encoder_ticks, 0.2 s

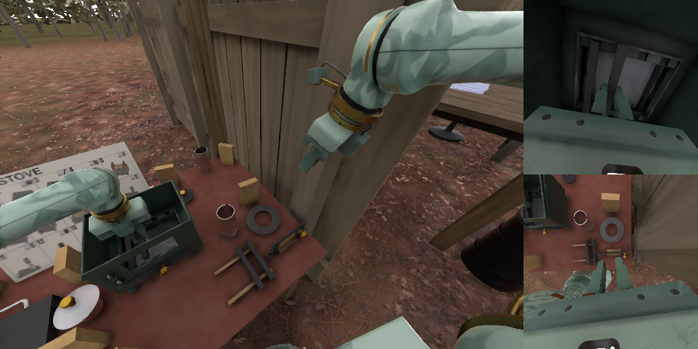R joints 146 59 -113 133 130 -87 68, 408 -200 370, 30 16 -94, 48 -88 0, 18. L joints 82 46 -84 98 108 -102 102, 509 238 126, 0 0 -100, 32 -95 0, 14. Torso joints 279. Base. Head -17 43. Camera 170 -24 599, 70 -22 -68, -30 -96 0
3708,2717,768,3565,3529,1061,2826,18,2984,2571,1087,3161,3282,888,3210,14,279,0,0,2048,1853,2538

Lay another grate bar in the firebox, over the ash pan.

3708,2717,768,3565,3529,1061,2826,18,2975,2572,1085,3172,3268,898,3217,0,279,0,0,2048,1853,2538
